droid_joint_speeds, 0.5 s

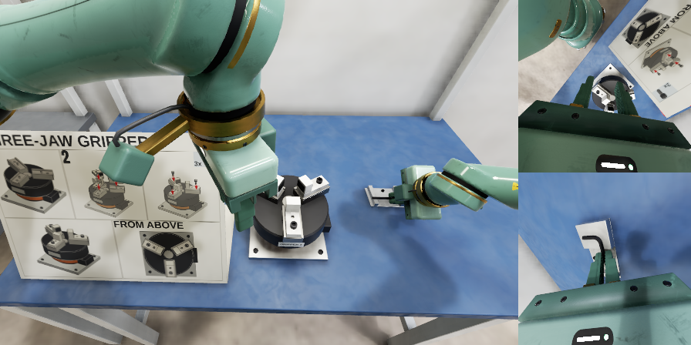R joints 102 63 -125 111 -147 52 -32, 512 -338 23, 50 0 -86, -86 1 -50, 5. L joints 103 17 -73 121 152 -130 -89, 320 32 260, 0 0 -100, 88 48 0, 39. Torso joints 334. Base. Camera 147 1 510, 68 1 -73, 1 -100 0

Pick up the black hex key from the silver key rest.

[0.27, 0.07, 0.06, 0.11, 0.41, 0.20, -0.32, 1.00, 0.00, 0.00, 0.00, 0.00, 0.00, 0.00, 0.00, 0.65, 0.000, 0.000, 0.000, 0.000]
